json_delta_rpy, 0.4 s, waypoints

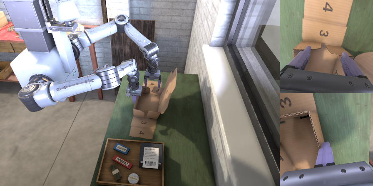R 437 117 58, 1 0 -100, -100 9 -1, 0. L 546 260 91, 3 0 -100, 100 -8 3, 84. Base. Camera 586 -842 1000, -9 74 -67, 99 11 0

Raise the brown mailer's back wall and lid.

{"right": {"position": {"x": -3.1, "y": -0.9, "z": -9.8}, "rotation": {"roll": -0.3, "pitch": 0.5, "yaw": -0.1}}, "left": {"position": {"x": -12.4, "y": 0.6, "z": -17.5}, "rotation": {"roll": 0.1, "pitch": 1.7, "yaw": 0.0}}}
